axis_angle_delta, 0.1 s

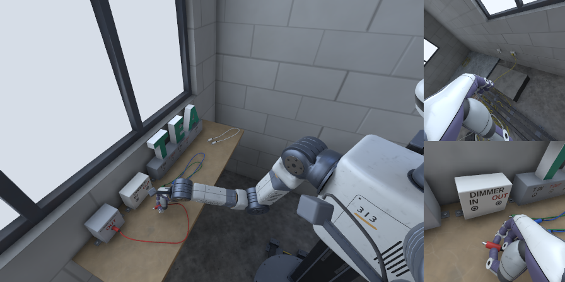R 422 -582 833, 46 0 -89, -22 -97 -11, 0, tips 17 35 106, 19 57 107, 7 43 65, -10 40 58, -21 40 53. L 451 -13 1243, 0 0 -100, -100 0 0, 96, tips 15 12 123, 21 -106 124, 4 -106 125, -13 -107 122, -28 -104 102. Base. Camera 517 -78 1593, -47 -61 -64, -79 61 0

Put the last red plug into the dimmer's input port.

right position: 1.1 -1.3 0.1; rotation: 0.13 -0.01 -0.99 15.1; thumb: 0.3 1.7 -1.0; index: 0.4 -1.6 -1.0; middle: 0.0 0.1 -0.2; ring: -0.1 0.1 -0.1; little: 0.0 0.0 -0.1
left position: 0.0 0.0 0.0
base: 0.0 0.0 0.0
